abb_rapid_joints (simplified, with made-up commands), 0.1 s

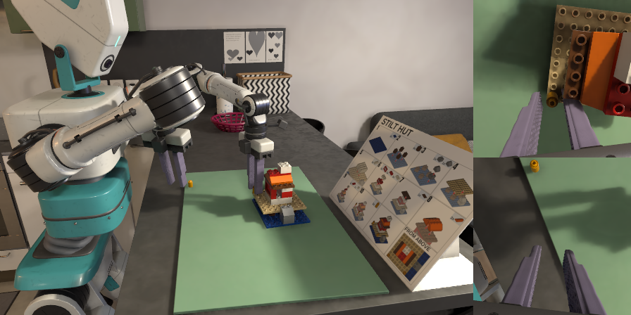R joints 117 21 -95 129 -76 70 49, 282 3 1007, 10 18 -98, 86 -51 0, 31. L joints 107 8 -109 71 -69 80 -102, 517 20 958, 0 0 -100, 33 -94 0, 28. Torso joints 355. Base. Camera 353 -867 1415, 11 92 -37, 99 -13 -2
T_ROB_R: MoveAbsJ [117.1,20.7,-94.7,129.4,-75.8,70.3,48.5], v10, fine, tool0;
T_ROB_R: g_MoveTo 31.3;
T_ROB_L: MoveAbsJ [106.6,7.7,-109.2,71.5,-68.7,80.1,-101.5], v10, fine, tool0;
T_ROB_L: g_MoveTo 28.2;
Set_torso [355.1];
Set_base [0.0,0.0,0.0];

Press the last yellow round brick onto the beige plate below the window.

T_ROB_R: MoveAbsJ [117.6,20.1,-93.7,128.3,-74.6,71.0,48.2], v50, fine, tool0;
T_ROB_L: MoveAbsJ [107.5,7.8,-108.6,71.3,-68.2,81.1,-101.7], v40, fine, tool0;
Set_base [0.1,0.0,0.0];
